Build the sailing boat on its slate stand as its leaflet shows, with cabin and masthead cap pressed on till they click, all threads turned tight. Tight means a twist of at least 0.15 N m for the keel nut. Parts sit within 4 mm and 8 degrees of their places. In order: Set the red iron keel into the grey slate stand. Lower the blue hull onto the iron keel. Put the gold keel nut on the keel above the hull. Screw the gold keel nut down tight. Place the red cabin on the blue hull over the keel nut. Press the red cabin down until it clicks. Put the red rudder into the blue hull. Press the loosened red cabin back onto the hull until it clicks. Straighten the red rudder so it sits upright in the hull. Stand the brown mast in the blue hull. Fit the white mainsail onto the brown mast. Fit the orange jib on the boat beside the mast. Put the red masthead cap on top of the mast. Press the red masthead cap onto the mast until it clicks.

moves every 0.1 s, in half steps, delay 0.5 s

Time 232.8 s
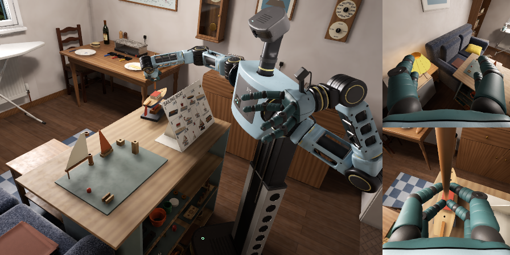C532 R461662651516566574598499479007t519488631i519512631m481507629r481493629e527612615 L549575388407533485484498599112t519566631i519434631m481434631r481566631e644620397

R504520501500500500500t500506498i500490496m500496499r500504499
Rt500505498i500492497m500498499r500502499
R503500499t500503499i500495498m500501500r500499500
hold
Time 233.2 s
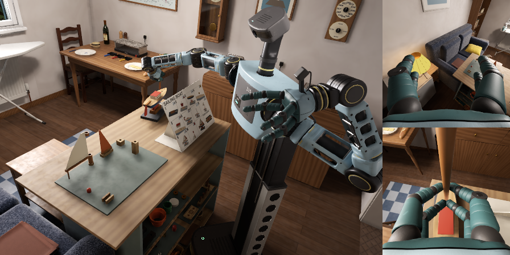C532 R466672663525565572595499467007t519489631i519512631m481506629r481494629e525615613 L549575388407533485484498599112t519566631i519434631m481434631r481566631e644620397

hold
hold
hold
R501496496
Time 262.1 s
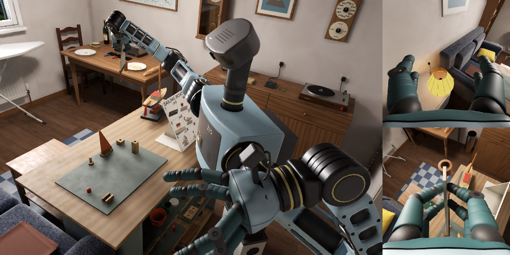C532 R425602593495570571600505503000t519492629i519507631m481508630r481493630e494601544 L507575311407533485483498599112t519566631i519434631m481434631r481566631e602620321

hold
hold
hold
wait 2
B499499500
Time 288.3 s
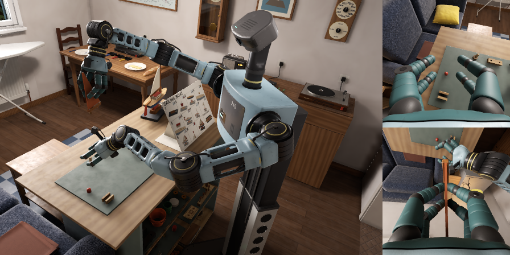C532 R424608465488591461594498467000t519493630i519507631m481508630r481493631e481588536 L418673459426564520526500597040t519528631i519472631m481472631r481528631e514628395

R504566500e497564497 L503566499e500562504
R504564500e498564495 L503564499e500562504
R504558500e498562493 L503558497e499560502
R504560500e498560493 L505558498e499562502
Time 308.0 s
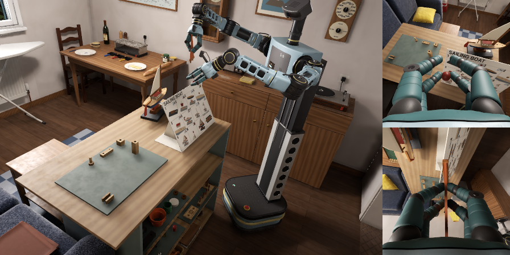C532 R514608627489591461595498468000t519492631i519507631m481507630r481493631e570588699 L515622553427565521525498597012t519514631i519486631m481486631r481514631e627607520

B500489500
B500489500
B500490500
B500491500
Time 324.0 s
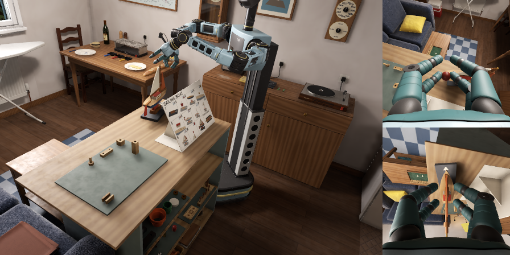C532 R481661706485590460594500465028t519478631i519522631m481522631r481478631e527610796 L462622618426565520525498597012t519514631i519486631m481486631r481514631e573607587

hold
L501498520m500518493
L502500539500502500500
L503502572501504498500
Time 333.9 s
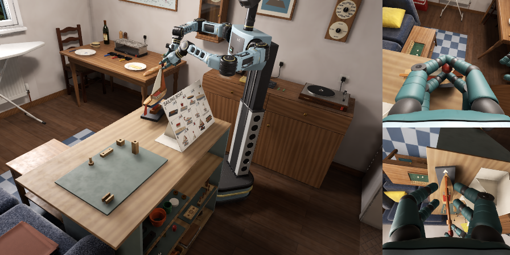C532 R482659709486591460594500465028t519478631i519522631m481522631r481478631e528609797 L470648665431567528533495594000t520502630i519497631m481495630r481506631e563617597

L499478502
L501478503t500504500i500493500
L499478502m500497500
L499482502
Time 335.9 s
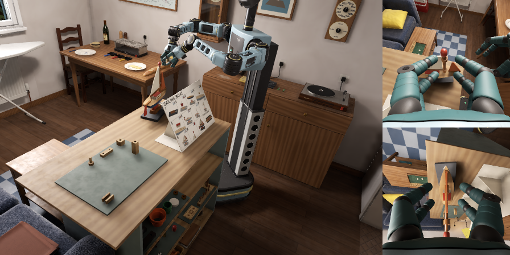C532 R476658694489595469594500466049t519467631i519533631m481532631r481468631e516607775 L482637660430566527533495594030t519523631i519477631m481477631r481523631e572611588

R471508429513500499500
R473510436511500498500 L506500500
R479508447511502500500
R487506465
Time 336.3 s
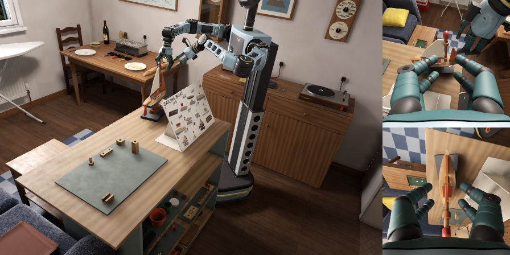C532 R470657678492598480594501466050t519467631i519533631m481533631r481467631e513605753 L498634653430566527533496594030t519523631i519477631m481477631r481523631e584610580

hold
hold
hold
hold
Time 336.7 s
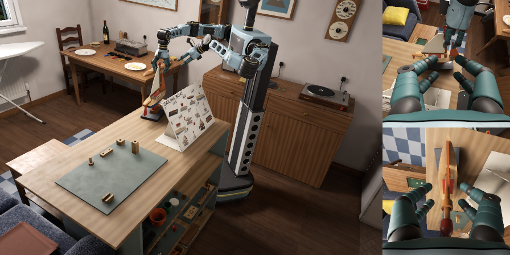C532 R465658666494599487594502467050t519467631i519533631m481533631r481467631e517605731 L501634652431566527533495594030t519523631i519477631m481477631r481523631e586610579

hold
R501506503
R501514503
R500520504
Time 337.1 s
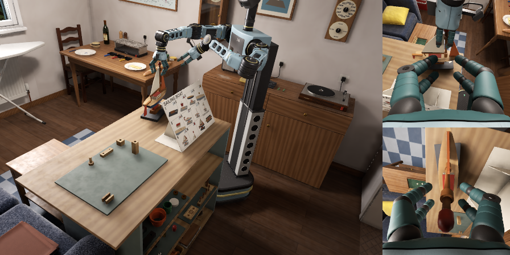C532 R464659663493599490594503466050t519467631i519533631m481533631r481467631e519605726 L501634652431567528533495594030t519523631i519477631m481477631r481523631e586610579

R500520504
R500520504
R501520503
hold
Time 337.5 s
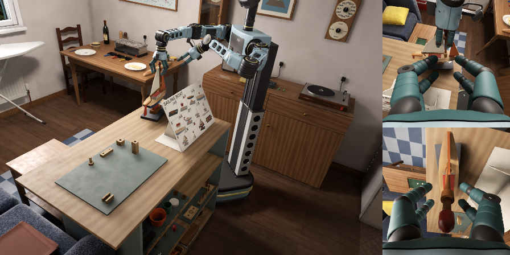C532 R464659663493599490594503466050t519467631i519533631m481533631r481467631e519606726 L501634652431567528533495594030t519523631i519477631m481477631r481523631e586610579

R502510501
hold
R499508502
hold
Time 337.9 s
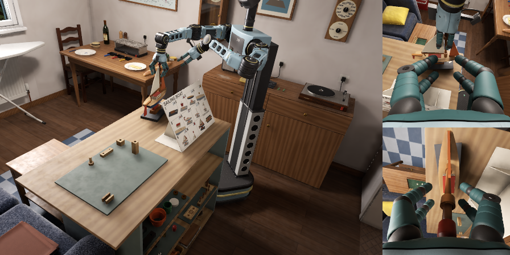C532 R464663663493599490594503466050t519467631i519533631m481533631r481467631e519607726 L501634652431567528533495594030t519523631i519477631m481477631r481523631e586610579

hold
R499512502
R499516502
R497522501
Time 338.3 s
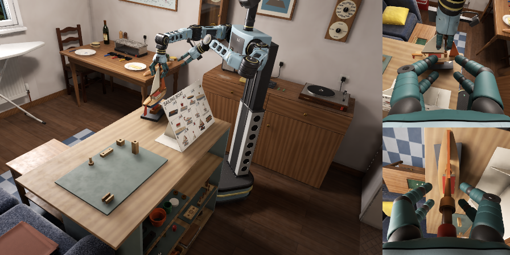C532 R464663663493599490594503466050t519467631i519533631m481533631r481467631e519608726 L502634652431566528533495594030t519523631i519477631m481477631r481523631e586610579

R498524499
R498530499
R496534499
hold
R494534498
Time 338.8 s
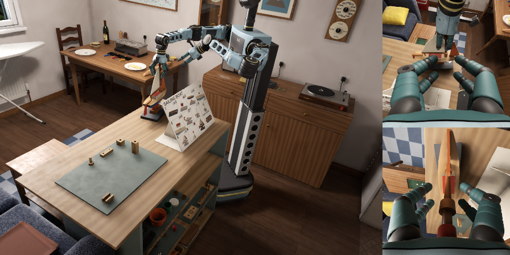C532 R464664663493599490594503466050t519467631i519533631m481533631r481467631e519608726 L502634652431566528533495594030t519523631i519477631m481477631r481523631e586610579

hold
hold
hold
hold
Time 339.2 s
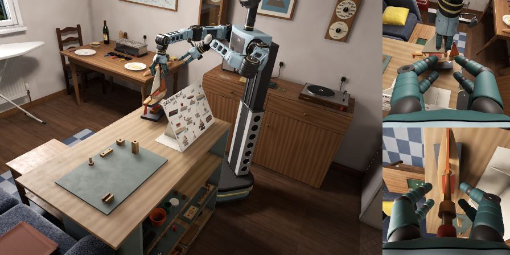C532 R465664663492599489594503466050t519467631i519533631m481533631r481467631e520608724 L503634652430566527533496594030t519523631i519477631m481477631r481523631e587610579

R492536499
R492538499
hold
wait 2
R492532499
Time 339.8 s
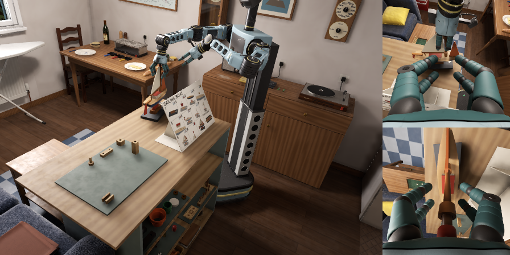C532 R465664663492599489594503466050t519467631i519533631m481533631r481467631e520608724 L503634652430566527533496594030t519523631i519477631m481477631r481523631e587610579

R492526499
R492518499
R493510502
R495504502
R497498503
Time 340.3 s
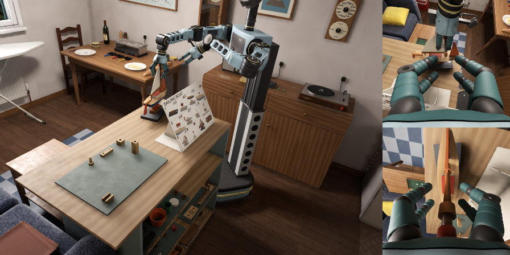C532 R465664663492599489594503466050t519467631i519533631m481533631r481467631e520608724 L503634652430566527533496594030t519523631i519477631m481477631r481523631e587610579

R499492504
R500488504
R500480504
R502476507
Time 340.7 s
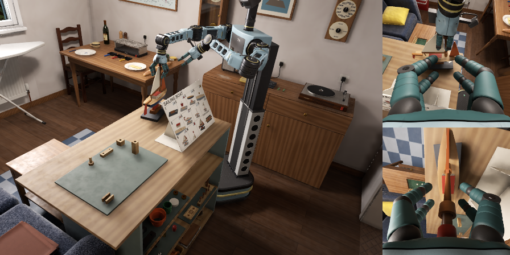C532 R464664663493599490594503466050t519467631i519533631m481533631r481467631e519608725 L502634652431566528533495594030t519523631i519477631m481477631r481523631e586610579

R507476520497498501500
R514484537495498502500
R520488559490498503500
R526490574486500503500
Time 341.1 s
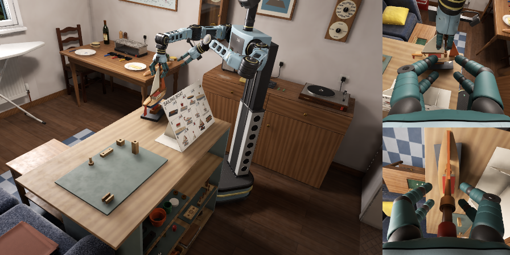C532 R464662663493599490594503466050t519467631i519533631m481533631r481467631e519607726 L501634652431567528533495594030t519523631i519477631m481477631r481523631e586610579

R531490582484500503500
R535492584484500503500
R535494588482500502500
R537498593482498502500
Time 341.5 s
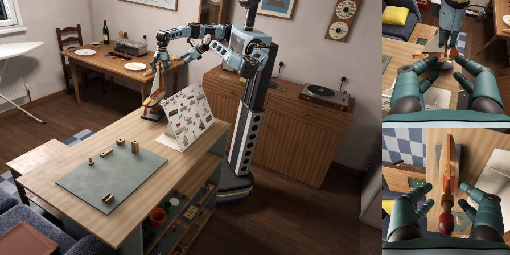C532 R466659667492599487594504467050t519467631i519533631m481533631r481467631e515605737 L501634652431566528533495594030t519523631i519477631m481477631r481523631e586610579

R540504603480498501500
R543510612480498503500
R543512612480500503500
R541512607480500503500
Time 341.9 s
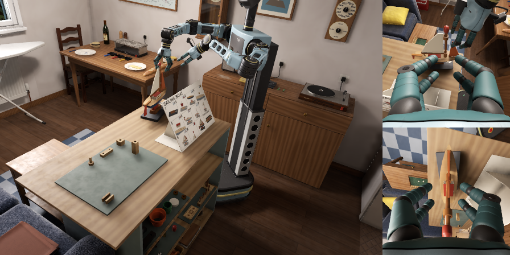C532 R470657680489597479594503466050t519467631i519533631m481533631r481467631e513605759 L501634652431567528533495594030t519523631i519477631m481477631r481523631e586610579

R535510588482500502500
R526510567487498501500
R515508540
hold
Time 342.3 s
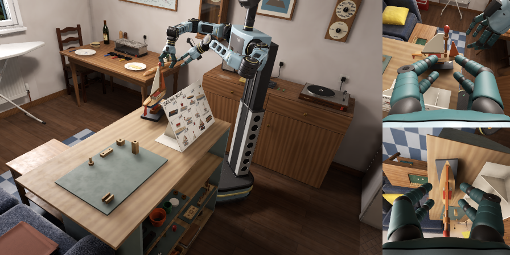C532 R477658696487594468594502466050t519467631i519533631m481533631r481467631e519608783 L501634652431566528533495594030t519523631i519477631m481477631r481523631e586610579

R499502508
hold
hold
hold
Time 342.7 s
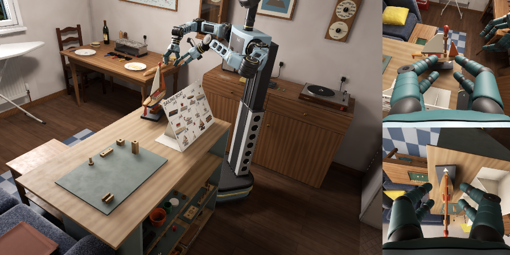C532 R482659708485590460594500467050t519467631i519533631m481533631r481467631e528609797 L502634652431566528533495594030t519523631i519477631m481477631r481523631e587610579

hold
hold
R497504501
hold
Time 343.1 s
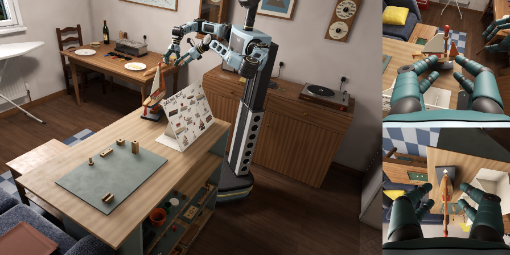C532 R482659709486590460594500467050t519467631i519533631m481533631r481467631e528610798 L502634652431567528533495594030t519523631i519477631m481477631r481523631e587610579

hold
hold
hold
L484504509t500497499i500504499m500505499r500496499
L466508515t500494498i500510497m500510497r500491497
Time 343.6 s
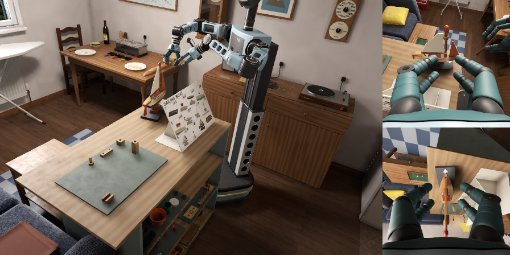C532 R482659709486590460594500467050t519467631i519533631m481533631r481467631e528610798 L502634652431566528533495594030t519523631i519477631m481477631r481523631e587610579

L441516525t500498499i500504499m500504499r500496499
L424520531t500502501i500498501m500497501r500503501
L411524537i500495502r500505502
L407524537
L407524537
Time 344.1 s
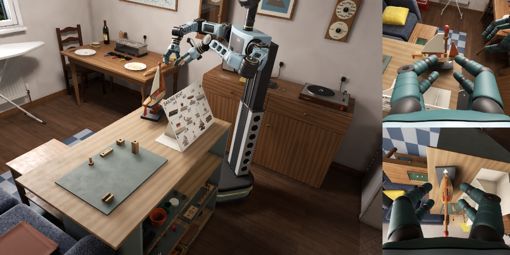C532 R482660709486590460594500467050t519467631i519533631m481533631r481467631e528610798 L501634652431567528533495594027t519521630i519479631m481479631r481521630e585610580

L409522536
L422520530
L440516524
L464510516
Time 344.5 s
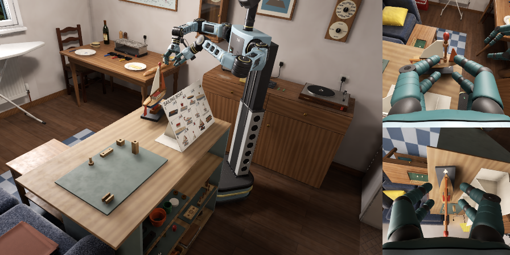C532 R482660709486590460594500467050t519467631i519533631m481533631r481467631e528610798 L490637656431567528533495594025t519521631i519480631m481480631r481520631e577612584

hold
hold
hold
hold
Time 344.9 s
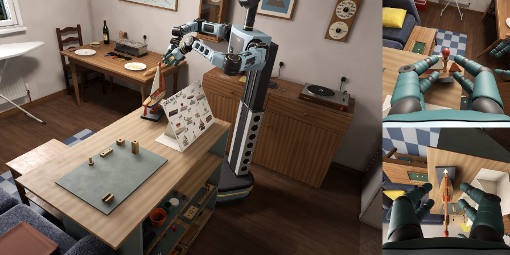C532 R482660709486590460594500467050t519467631i519533631m481533631r481467631e528610798 L474641662431567528533495594028t519522631i519478631m481478631r481522631e565614595

hold
L497510503
L496518505
L494528504
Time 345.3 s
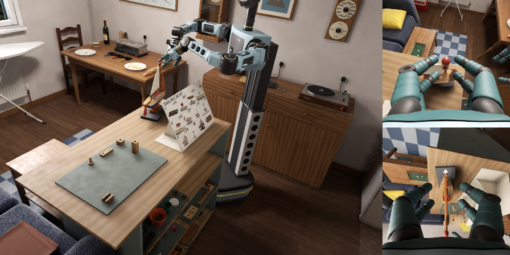C532 R482660709486590460594500467050t519467631i519533631m481533631r481467631e528610798 L471642663431567528533495594028t519522631i519478631m481478631r481522631e564614596

L494530504
L494530504
L494528504
L496520505
hold
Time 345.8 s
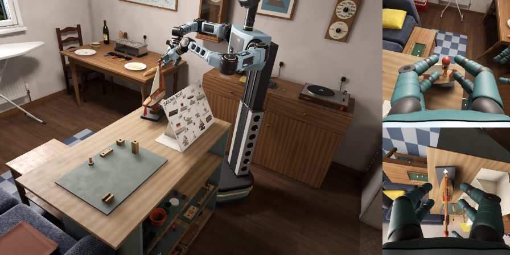C532 R482660709486590460594500467050t519467631i519533631m481533631r481467631e528610798 L471644664431567528533495594028t519522631i519478631m481478631r481522631e564615596

hold
Lt500495500i500505500m500505500r500495500
hold
Lt500495500i500505500m500505500r500495500
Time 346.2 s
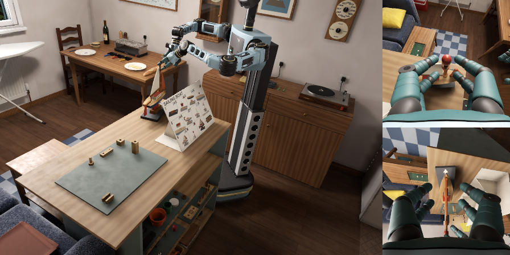C532 R482660709486590460594500467050t519467631i519533631m481533631r481467631e528610798 L470648664431567528533495594028t519522631i519478631m481478631r481522631e563617597

Lt500499499i500502499m500503499r500498499
Lt500495498i500508497m500508497r500492497
Lt500498500i500503499m500503499r500497499
Lt500495499i500508498m500508498r500492498
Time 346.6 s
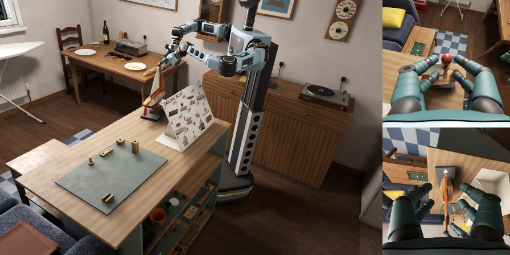C532 R482660709486590460594500467050t519467631i519533631m481533631r481467631e528610798 L469649664431567528533495594023t519520631i519480631m481480631r481520631e563617597

Lt500491497i500514495m500511496r500489496
L501500503t500490496i500515494m500512495r500488495
L504500506t500489496i500515494m500509496r500491496
L507500511
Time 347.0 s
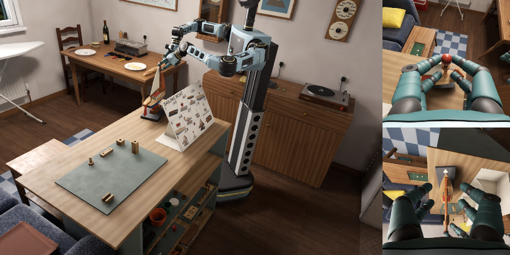C532 R482660709486590460594500467050t519467631i519533631m481533631r481467631e528610798 L469649664431567528533495594015t519516630i519485630m481486630r481514630e563617597

L507500515
L507500520
L507500522
L507500522
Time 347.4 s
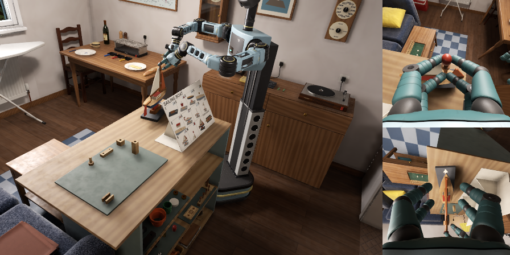C532 R482660709486590460594500467050t519467631i519533631m481533631r481467631e528610798 L470649664431567528533495594013t519515630i519486630m481494627r481506627e563617597

L504500517
hold
L500500500t500491497i500514495m500505498r500495498
L497500492
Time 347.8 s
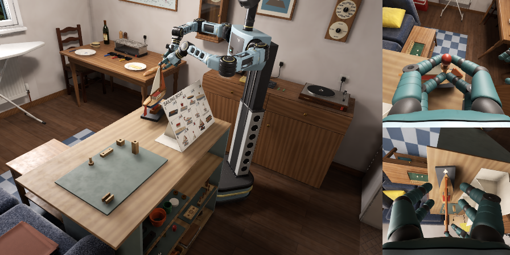C532 R482660709486590460594500467050t519467631i519533631m481533631r481467631e528610798 L471649666431567527533495594013t519515630i519486630m481494627r481506627e563617598

L495500485
L493500485t500491497i500513495
L494500487t500492497i500512496m500504499r500496499
L495500490t500493497i500511496m500503499r500497499
